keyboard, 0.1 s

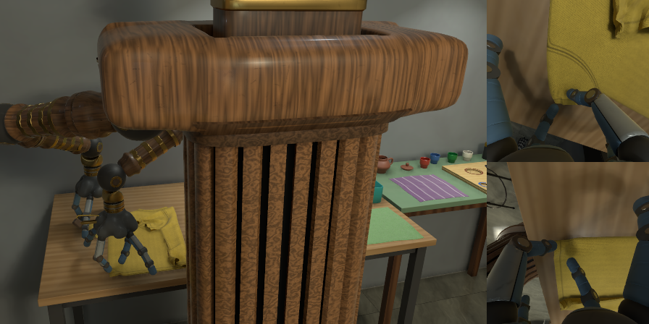R -367 834 1256, 0 100 0, 52 0 85, 33, tips 0 -42 179, 140 0 160, 0 10 179, -140 0 160. L -508 833 1519, 0 100 0, 100 0 0, 32, tips 0 10 179, 140 0 161, 0 -41 179, -140 0 161. Base. Camera 872, 1 37 93, 100 -3 0

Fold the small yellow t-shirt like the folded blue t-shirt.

R> f3 w1 x1 L> d1 f4
